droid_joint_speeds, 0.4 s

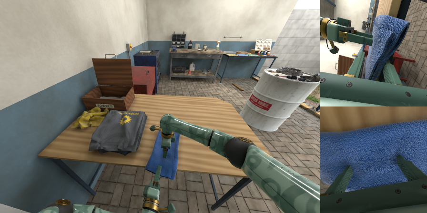R joints 68 8 -79 64 93 -99 3, 523 -34 823, 0 2 -100, 99 -14 0, 99. L joints 36 17 -105 88 -37 -99 54, 399 5 809, 97 -22 -1, -1 1 -100, 40. Torso joints 345. Base. Head 0 36. Camera 151 0 1397, 81 0 -59, 0 -100 0

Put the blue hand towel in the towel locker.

[0.00, 0.00, 0.00, 0.00, 0.00, 0.00, 0.00, 0.10, -0.01, -0.01, 0.00, -0.03, -0.01, 0.00, 0.02, 0.73, 0.000, 0.000, 0.000, 0.000, 0.00, 0.00]
